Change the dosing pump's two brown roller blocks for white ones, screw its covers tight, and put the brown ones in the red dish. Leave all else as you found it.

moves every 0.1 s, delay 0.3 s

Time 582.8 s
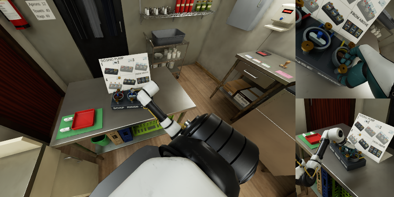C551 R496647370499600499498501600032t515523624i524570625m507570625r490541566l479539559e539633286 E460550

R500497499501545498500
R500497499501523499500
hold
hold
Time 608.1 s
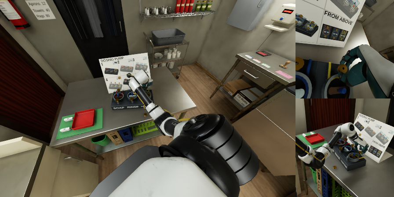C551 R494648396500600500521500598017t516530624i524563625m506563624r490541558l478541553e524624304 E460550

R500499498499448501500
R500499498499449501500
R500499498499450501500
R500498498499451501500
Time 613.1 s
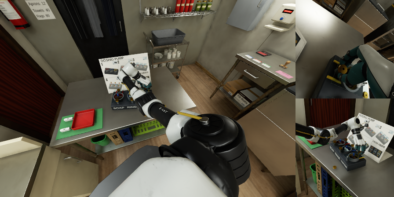C551 R494648396501600499600499504021t515528625i524564626m507564626r490540566l479539560e497601320 E460550

R500497498500492501500t503527489i497485495r500500497l501501497
R500497498500476501500
R500497499501463500500r500500497
R500498499501453500500r500501497l500500498
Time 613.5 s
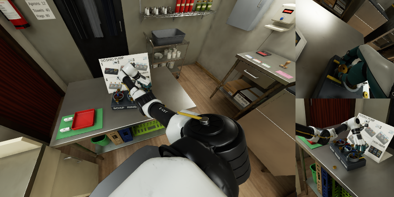C551 R494648396501600499600499504017t515530624i524563625m506562625r490540563l479539557e497601320 E460550

R500498499500447501500
R500498499500443501500r500501497l500500498
R500498499500442500500
R500498499501441500500
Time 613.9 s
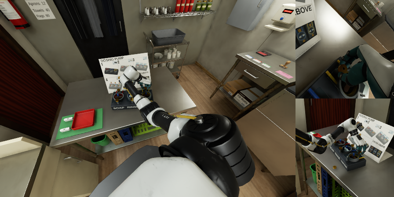C551 R494648396500600500587500548017t515530624i524562625m506562626r490540560l479540554e505614312 E460550

R500498499500441501500r500501499l500501499
R500498498500442501500
R500498498500443501500
R499498498500445501500t500527490r499501499l500501499
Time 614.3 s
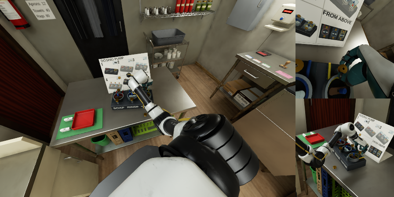C551 R494648397501600500524500597017t516530624i524562625m506561625r490541557l479540552e523624305 E460550

R499498498499447501500
R500498498499449501500
R500498499499451501500
R500498499499451500500
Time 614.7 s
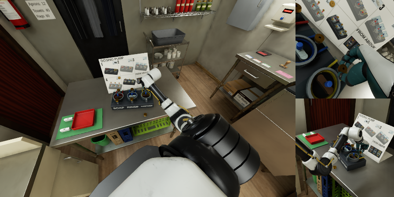C551 R494648396501600500446500584017t516530624i524562625m506561625r490542556l478541551e544620308 E460550

R500498499499452500500
R500498499499454500500t500526490m500488494r500501500
R500498498499461501500
R500498498499478501500
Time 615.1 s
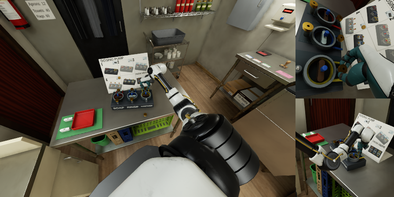C551 R493648396501600500404501528017t515530624i524562625m506561625r490542556l478542551e546610319 E460550

R500498498499492500500
Rt501527490
hold
Rt500517495i498491497m500492497
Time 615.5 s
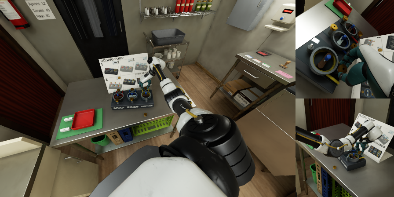C551 R494648396499600500403500477017t515530624i524562625m506561625r490543556l478542551e534601328 E460550

R500497498t500503500i500498500m500499500
R500497498500508499500t500498500i500502500m500502500
R501498499500524499500t500497500i500504500m500504500
R501498498500538500500t500494499i500508499m500508499r500499501l500499501
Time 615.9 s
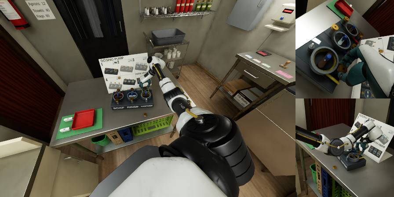C551 R494648396500600500403500476018t515529624i524562625m506561625r490543556l478542551e532601328 E460550

R501498497500545501500i499508500r500500503
R500498497501547500500t500497500i499504500m500505500r500499504l500499504
R499499498500549500500r500497504
R498499499500550500500t500501500i500499500r500498506l501499506
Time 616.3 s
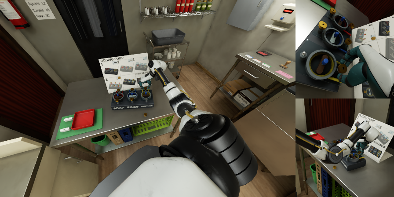C551 R494647396501600499401501513028t515524624i524568625m506567625r490542557l478541551e541607323 E460550

R498499499500551500500t500501500l501500503
R498499499501553500500r500500504l500500503
R499499499500555499500l500500502
R499499499500557499500r500500502
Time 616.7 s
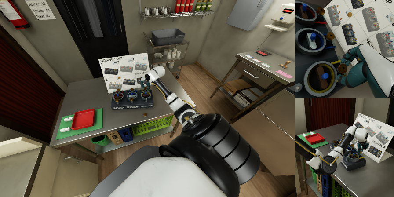C551 R494647396500600499432501574033t515523624i524571625m506570625r490540563l478540556e548616312 E460550

R499499499500558499500
R499499499500560499500
R499498499499559498500l501499501
R499498498499558498500
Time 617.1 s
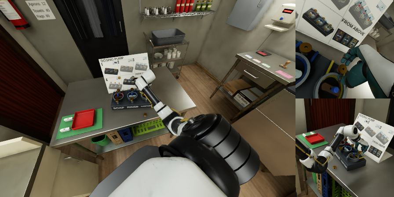C551 R494647397499600500504500600032t515523624i524570625m506570625r490540566l478540559e532624305 E460550

R499498498499558498500
R499498498499554499500
R499498498499548499500
R500497498499539499500
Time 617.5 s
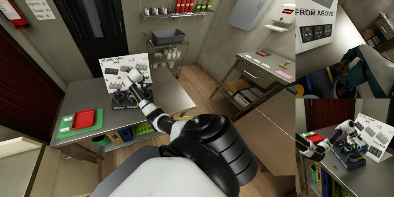C551 R494648397499600500577501564032t515523624i524570625m506570625r490540566l479539560e511619308 E460550

R500497497500522499500
R501497497500508500500
hold
R500497499500500500500
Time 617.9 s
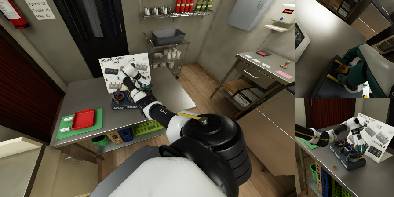C551 R494648396500600500600500507032t515523624i524570625m506570625r490540566l479539560e498604318 E460550

hold
hold
Rt500508500i500492500m500492500
R500498498t500504499i500498499m500498499r500500499
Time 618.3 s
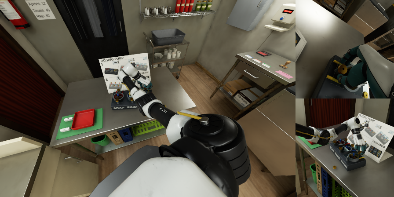C551 R494647396500600500600500504032t515523624i524570625m506570625r490540566l479539560e497601320 E460550

Rt500501500i500498500m500499500
Rt500499500i500495500m500495500
Rt500498501i500497501m500496501
Rt500499500i500495500m500495500
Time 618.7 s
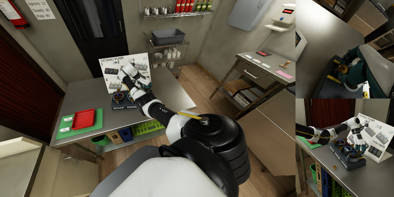C551 R494647396500600500600500504024t515527624i524566625m506566625r490540566l479539560e497601320 E460550

Rt500506499i499497499m500498499l500500499
Rt501518495i499492497m499493496r500501498l500500498
Rt503527491i498488495m499489494r500500497l501500497
Rt503527490i498487495m499488494r500500497
R500498498500495500500t503525491i498486495m500488495r500500497l501501497
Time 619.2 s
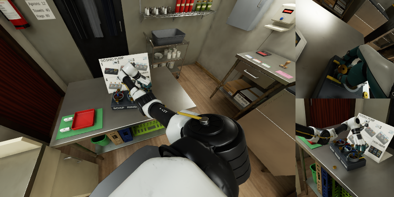C551 R494647396500600500600500504022t515526624i524563626m506563626r490540566l479539560e497601320 E460550

R500497498500480500500t503517495i498490497m500491497r500500497
R500497498500465500500l500500498
R500498499500455501500r500500497l500500498
R500498499500447501500m500492497l500500498
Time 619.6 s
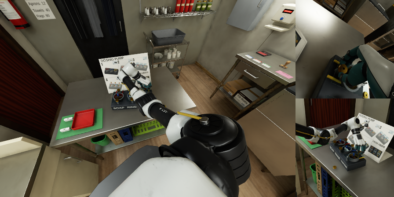C551 R494648396500600500600500506017t514530624i524563625m506562624r490540562l479539556e497602319 E460550

R500498499501443500500
R500498499501442500500t501521493i499488496m500491496r500501498l500501498
R500498499500441500500t501523492i499486496m500490496
R500498499500441500500t501526490i498485495m499489495r500501498
